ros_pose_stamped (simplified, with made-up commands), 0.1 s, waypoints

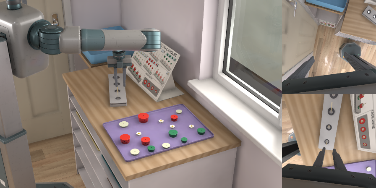R 518 -177 128, 0 0 -100, 75 -66 0, 32. L 385 547 435, 0 0 -100, 0 -100 0, 128. Base. Camera -868 -1659 1238, 63 60 -50, 69 -73 -1
right_pose: {position: {x: 0.5182, y: -0.1766, z: 0.1281}, orientation: {x: -0.911, y: -0.413, z: -0.002, w: 0.000}}
right_gripper: {position: 0.0315}
left_pose: {position: {x: 0.3848, y: 0.5467, z: 0.4345}, orientation: {x: 1.000, y: 0.000, z: -0.001, w: 0.001}}
left_gripper: {position: 0.1280}
base: {forward: 0.0000, left: 0.0000, turn_left: 0.000}

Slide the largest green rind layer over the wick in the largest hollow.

right_pose: {position: {x: 0.5097, y: -0.2408, z: 0.1253}, orientation: {x: -0.913, y: -0.409, z: 0.000, w: 0.002}}
right_gripper: {position: 0.0459}
left_pose: {position: {x: 0.3842, y: 0.5455, z: 0.4350}, orientation: {x: 1.000, y: 0.000, z: -0.001, w: 0.000}}
base: {forward: 0.0001, left: 0.0007, turn_left: 0.001}
